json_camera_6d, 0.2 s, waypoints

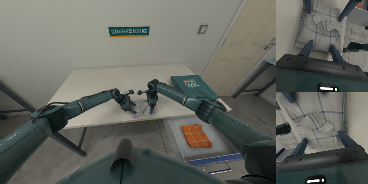R 88 111 708, -4 74 67, -12 -67 73, 102. L -26 124 692, 59 54 60, 11 68 -73, 60. Base. Head -7 43. Camera 1381, 0 -73 -68
{"right": {"position": [0.088, 0.111, 0.708], "rotation": [-0.992, 0.048, -0.114, -0.117, -0.674, 0.730], "gripper": 0.102}, "left": {"position": [-0.026, 0.124, 0.692], "rotation": [0.799, -0.494, -0.343, 0.108, 0.679, -0.726], "gripper": 0.060}, "base": [0.000, 0.000, 0.000], "head": [-0.120, 0.749]}

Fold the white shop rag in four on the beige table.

{"right": {"position": [0.088, 0.111, 0.709], "rotation": [-0.992, 0.048, -0.114, -0.116, -0.672, 0.732], "gripper": 0.102}, "left": {"position": [-0.026, 0.128, 0.694], "rotation": [0.802, -0.495, -0.335, 0.107, 0.671, -0.734], "gripper": 0.060}, "base": [0.000, 0.000, 0.000], "head": [-0.121, 0.749]}
